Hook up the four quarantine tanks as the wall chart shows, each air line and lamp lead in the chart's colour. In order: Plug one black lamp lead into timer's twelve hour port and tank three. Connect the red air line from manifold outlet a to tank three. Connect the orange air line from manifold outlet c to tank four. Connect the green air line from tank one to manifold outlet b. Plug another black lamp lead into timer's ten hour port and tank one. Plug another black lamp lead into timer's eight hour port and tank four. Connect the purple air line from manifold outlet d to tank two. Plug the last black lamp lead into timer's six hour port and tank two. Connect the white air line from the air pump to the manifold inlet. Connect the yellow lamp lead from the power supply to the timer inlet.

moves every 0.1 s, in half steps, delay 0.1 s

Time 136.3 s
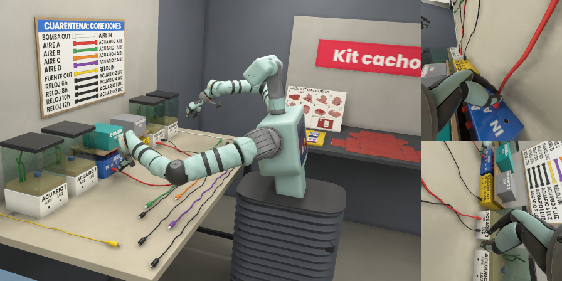C517 R484625745482591538410500457009t513524604i513554605m506536562e582583764 L412660638439578511462483409000t518467605i517452607m505462553e481629565

R501502504500502500500 L502500499t495494497i498509496m500501504
R504502507500506500500 L507500498t496505499i499498498m500500506
R508504510500508500500 L507496496t497508499i499493499m500501507
R513506514500508500500 L510486494t497508500i499492500
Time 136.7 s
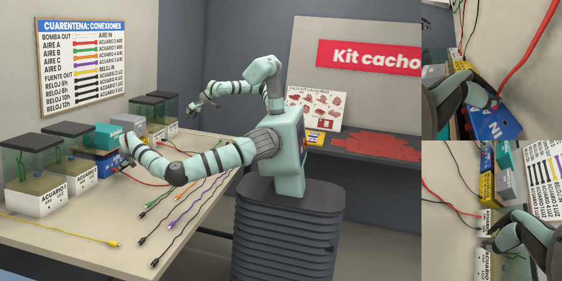C517 R485627747483591539408500460009t513524604i513554605m506536562e583583764 L413661637439578511462483409002t514471604i514451605m505463559e482630563

R516508517500510500500 L512476495m500501503
R517510521500514500500 L515466492501492498500t499502500i499498500m500500502
R517514527498516499500 L514460487501482496500
R519516530498518499500 L512462485503474495500i500501500
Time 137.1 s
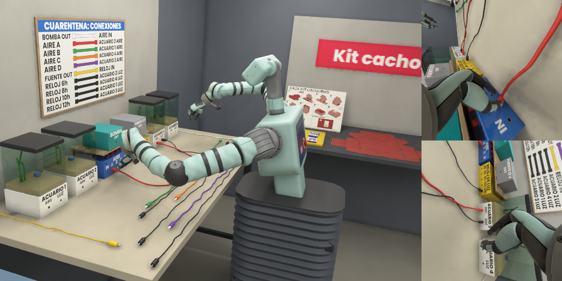C517 R488630752487591540405500470009t513524604i513554605m506536562e586583764 L416654636439579507468484407009t512476604i513445605m505463562e482627559

R518518532498520499500 L511466480503468495500
R518518532500520500500 L511472476502466492500
R520518532500518500500 L510476472502466492500
R520518532500518500500 L506480469504466493500
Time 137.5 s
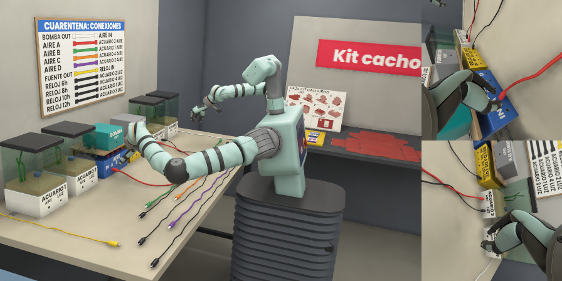C517 R492634760493591540401500484009t513524604i513554605m506536562e589584764 L418649630443582493492487401009t512476604i513446606m505463562e482623554

R520516532500520500500 L505484466503466495500
R520518532498520499500 L505488466503466495500
R520518532498520499500 L505490466506466493500
R520518532500520500500 L504490464506466493500
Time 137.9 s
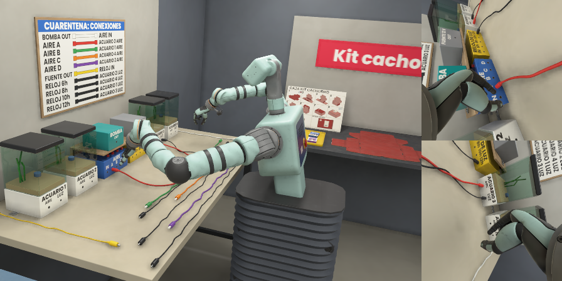C517 R497639767499592539400500499009t513524604i513554605m506536562e592584764 L419646622450585482518490402009t512476604i513446606m505463562e484620549

R520516532500520500500 L504492464505466495500
R520516532500518500500 L504496464505466495500
R519516530500518500500 L503498466505466495500
R517514527500516500500 L504498464505466497500
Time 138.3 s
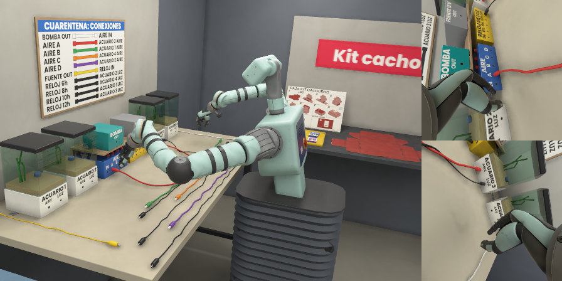C517 R501643775505592539401500514009t513524604i513554605m506536562e594585764 L419646614459587474543493410009t512476604i513446606m505463562e485618545

R516514527498516499500 L504498464507466498500
R514512524498514499500 L504500464507466498500
R515510523500514500500 L504504464507466498500
R513510520500512500500 L504504464507466498500
